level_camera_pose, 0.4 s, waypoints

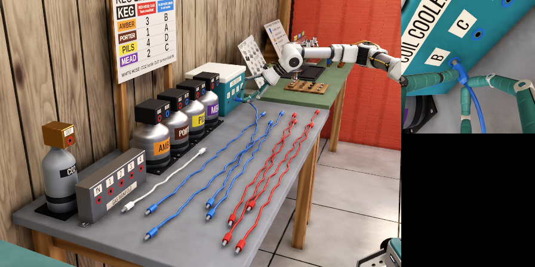R 202 581 1870, -71 69 12, 68 72 -12, 14, tips 0 -22 199, 3 4 196, -13 3 196. Base. Camera 643, 0 37 93, 100 0 0
R551645717429569512568572488014t500500500i500500500m500500500 B500500500

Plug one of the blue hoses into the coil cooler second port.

R545644720420553529550585481025i473497487m520492494
